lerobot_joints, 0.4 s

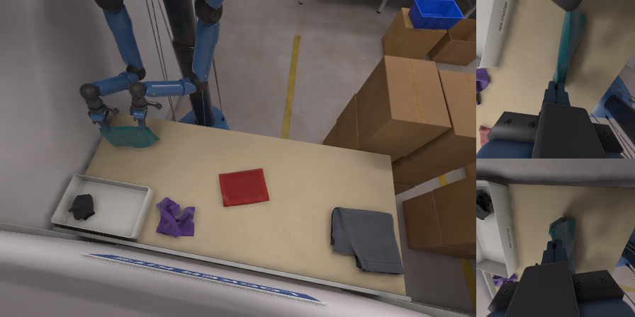R joints 10 3 120 -1 -108 65, 477 -287 178, 26 -7 -96, -94 -26 -24, 6. L joints -45 12 108 -5 -101 -33, 427 -111 177, 29 -17 -94, -94 -26 -24, 6. Torso joints 745. Base. Camera 976 496 1186, -41 -7 -91, -18 98 0
{"right_j1.pos": 9.6, "right_j2.pos": 3.2, "right_j3.pos": 120.1, "right_j4.pos": -1.3, "right_j5.pos": -107.6, "right_j6.pos": 65.3, "right_grip.pos": 6, "left_j1.pos": -45.5, "left_j2.pos": 11.6, "left_j3.pos": 108.2, "left_j4.pos": -5.0, "left_j5.pos": -100.6, "left_j6.pos": -32.7, "left_grip.pos": 6, "t1.pos": 745.4, "forward.pos": 0.0, "left.pos": 0.0, "turn_left.pos": 0.0}

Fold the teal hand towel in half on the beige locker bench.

{"right_j1.pos": 3.4, "right_j2.pos": 1.3, "right_j3.pos": 125.0, "right_j4.pos": 0.2, "right_j5.pos": -108.8, "right_j6.pos": 64.2, "right_grip.pos": 5, "left_j1.pos": -47.3, "left_j2.pos": 5.3, "left_j3.pos": 119.0, "left_j4.pos": -10.4, "left_j5.pos": -105.4, "left_j6.pos": -25.3, "left_grip.pos": 5, "t1.pos": 745.4, "forward.pos": 0.1, "left.pos": 0.0, "turn_left.pos": 0.0}
